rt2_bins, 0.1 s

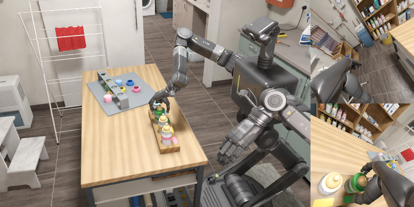R 468 -185 123, -1 0 -100, 88 -48 0, 71, tips 15 4 124, 24 90 126, 6 90 125, -10 41 66, -21 39 59. L 350 397 317, 0 0 -100, -97 -24 0, 96, tips 15 12 123, 21 -106 124, 4 -106 125, -13 -107 122, -28 -104 102. Base. Camera 738 960 950, -17 -81 -55, -98 22 -2

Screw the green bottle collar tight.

0 128 128 128 128 128 168 67 128 128 128 128 128 128 128 128 128 128 128 128 128 128 128 128 128 128 128 128 128 0 128 128 128 128 128 128 128 128 128 128 128 128 128 128 128 128 128 128
